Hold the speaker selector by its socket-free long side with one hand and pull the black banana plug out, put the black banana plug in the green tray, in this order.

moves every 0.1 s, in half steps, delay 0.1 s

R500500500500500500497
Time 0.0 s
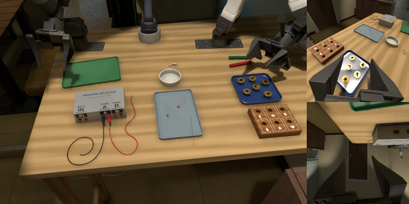C546 R414627406502551414598515512075 L583629415436544437439520577075

R503496495502500499500 L493494495494508492500
R508490485506498498493 L485484489482518479496
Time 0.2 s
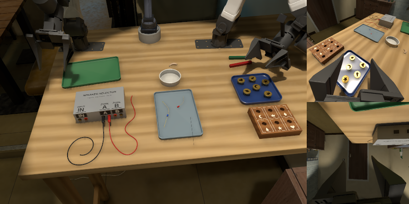C546 R414627406502551414598515512072 L582629415436544437439520577075

R515480474512498495500 L473476481469532463500
R520474468516498494495 L460470474459546448497
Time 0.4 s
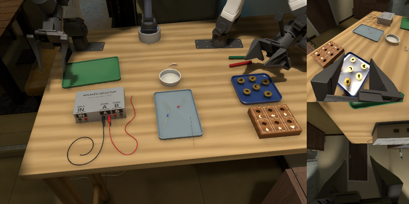C546 R415626404503554416598514513066 L580627414435545439447531579071

R524474464518496493500 L450474474454556442500
R526478463519496492494 L445478481453560441497
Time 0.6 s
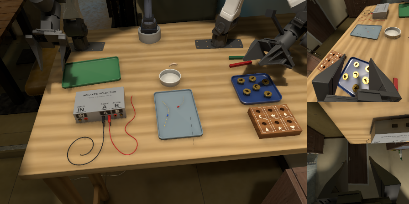C546 R417623401505558419598511514061 L576624411433548443468551580068

R529480463522496492500 L440484485454562442500
R530480461522496492494 L436488486454564445497
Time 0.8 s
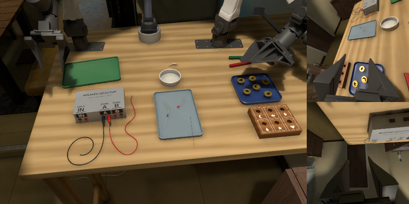C546 R420621397508563423598508516055 L570622409432553449496567574065

R532482460520496493500 L432496487455566446500
R530486461520498493495 L431502490455566446497
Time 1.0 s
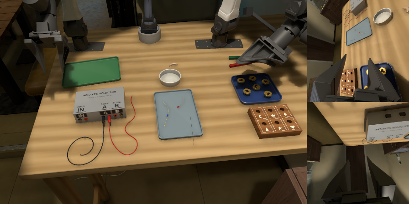C546 R423619393510569428598504518049 L563622408431558456524575561062

R532492463523498493500 L431510493456568451500
R532496463523498493494 L430518494459570454497
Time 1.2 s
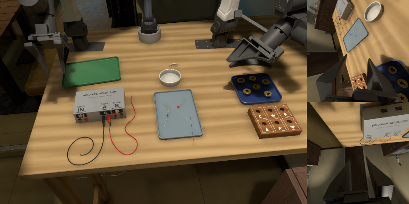C546 R426617389512573433598501519044 L556622407433564462550577541059

R534500463522498495500 L428528495459570454500
R534506466522498495494 L428536498459570454497
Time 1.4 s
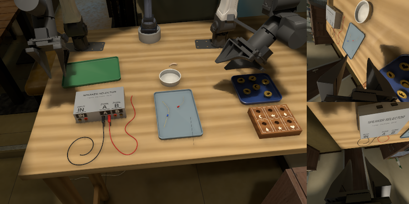C546 R429617386514578439598498519038 L549624406435569469568572516056

R534510466523498493500 L430538491456568454500
R535510468523500493494 L429534478452564452500
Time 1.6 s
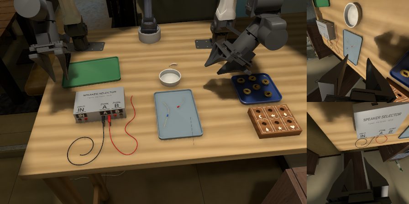C546 R432617382516582445598495520032 L541629406439575474579560489053

R535514470523500496500 L428528467447560453500
R538516473523498496494 L421520462443556454495
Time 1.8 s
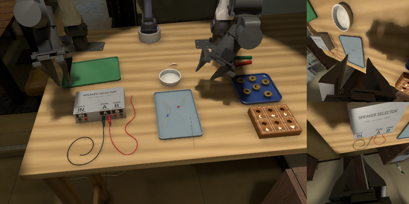C546 R435618379517586451598491519026 L534632403446580473582543463053

R539522478523498496500 L414510463440554459500
R537524482523500496496 L407500471438550463500
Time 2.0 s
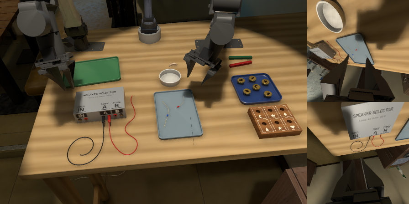C546 R439620376518589458598489519020 L526633399453581466578520441048

R538528486524500498500 L398488484437550469500
R539532491523500499500 L382472497437550475500
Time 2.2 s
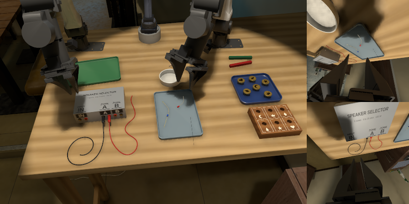C546 R442622374519592465597487518016 L516633396456578456567497426048

R539536496523500499500 L371472512439550478500
R537536498524502498500 L364482525444550479497
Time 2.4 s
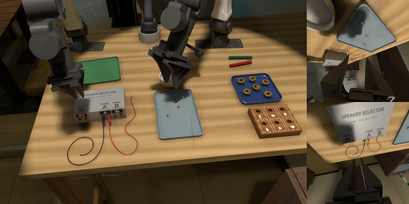C546 R446625373519594472597485517016 L504630396454572448553475419048

R534534497523502499500 L376502536452546480497
R528534500518502500500 L393520540463540481500
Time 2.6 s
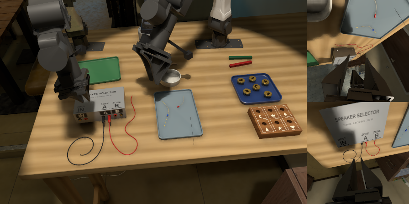C546 R449628373519596479597484515016 L490628399449565443537456418045

R524528503516500500500 L416528540473532483500
R519522505513500500500 L438526532481524487500
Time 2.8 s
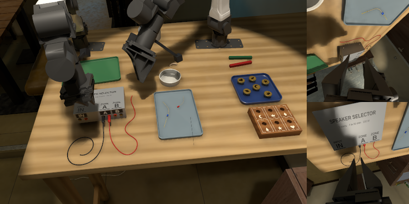C546 R452631373519597485598483514016 L480630403446561442523445420045

R515516503510500499500 L457522526485518492500
R511514504 L473518520489514493500
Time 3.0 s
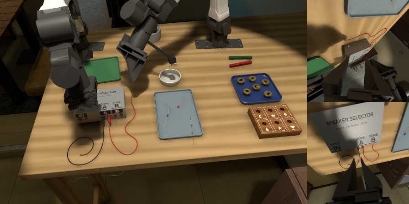C546 R453633373519598489598483513016 L475632405444559442516439422045

R508510501504500499500 L483514514493508495500
R506508500
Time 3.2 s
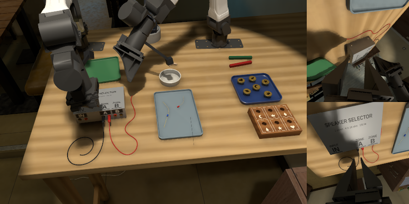C546 R454634374519598490598483513016 L472633407442558443511437424045

hold
hold
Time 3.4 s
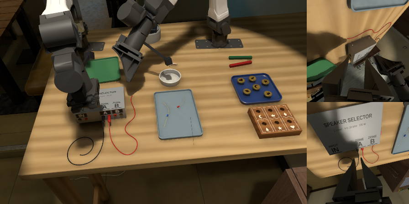C546 R454634373519598491598482513016 L472634407442558443511436424045

hold
R503510503503502497500 L494510502500502500500
R503516503506502498500 L487514503498504501500
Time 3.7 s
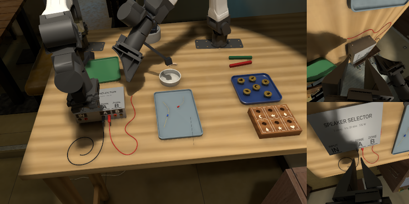C546 R454634373519598491598482513016 L471634407442558443511436424045

R505518503507502496500 L483518504498504504500
R503516500508502494500 L483520504500504506500
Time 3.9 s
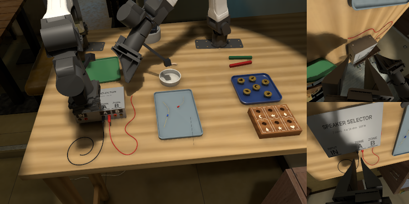C546 R454636374520598493598481512016 L470635408441557443511436424045

R500516500508502494500 L483518504501504504500
R499518498506502495500 L484516503501504504500
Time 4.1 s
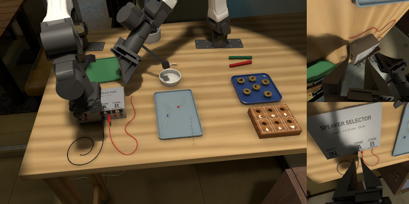C546 R454637374522597495597479511016 L468636408439556444511436424045

R500514500 L488512502
R500510500
